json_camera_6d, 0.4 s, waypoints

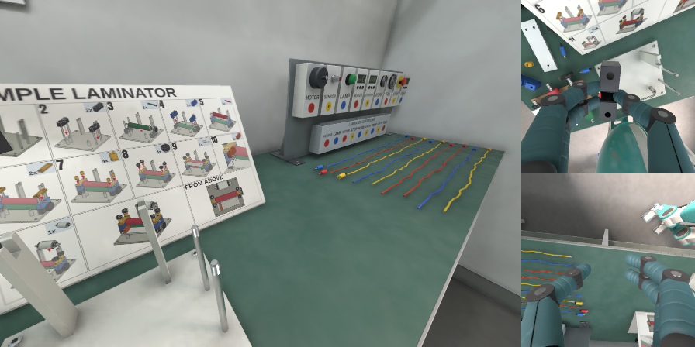R 380 -49 180, -1 89 45, -70 31 -64, 45, tips 0 -32 146, 12 30 146, -12 30 146. L -243 -36 118, 0 90 43, 98 -8 17, 14, tips 0 15 145, 12 -16 146, -12 -16 146. Base. Head 0 26. Camera 267, 0 -90 -44
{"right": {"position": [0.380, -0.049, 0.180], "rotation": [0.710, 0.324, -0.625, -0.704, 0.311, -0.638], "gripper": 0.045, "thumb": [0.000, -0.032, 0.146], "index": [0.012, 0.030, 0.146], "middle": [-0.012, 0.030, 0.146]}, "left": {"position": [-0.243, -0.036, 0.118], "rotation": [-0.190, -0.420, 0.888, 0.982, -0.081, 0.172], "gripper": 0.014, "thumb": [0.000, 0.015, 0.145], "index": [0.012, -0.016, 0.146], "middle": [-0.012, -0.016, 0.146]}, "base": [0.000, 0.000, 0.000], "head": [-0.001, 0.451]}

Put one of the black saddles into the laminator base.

{"right": {"position": [0.380, -0.049, 0.180], "rotation": [0.710, 0.325, -0.625, -0.704, 0.311, -0.639], "gripper": 0.045, "thumb": [0.000, -0.032, 0.145], "index": [0.012, 0.030, 0.147], "middle": [-0.012, 0.030, 0.147]}, "left": {"position": [-0.151, -0.023, 0.130], "rotation": [-0.389, -0.386, 0.836, 0.921, -0.172, 0.349], "gripper": 0.000, "thumb": [0.000, 0.002, 0.139], "index": [0.012, -0.004, 0.142], "middle": [-0.012, -0.005, 0.142]}, "base": [0.000, 0.000, 0.000], "head": [-0.002, 0.451]}
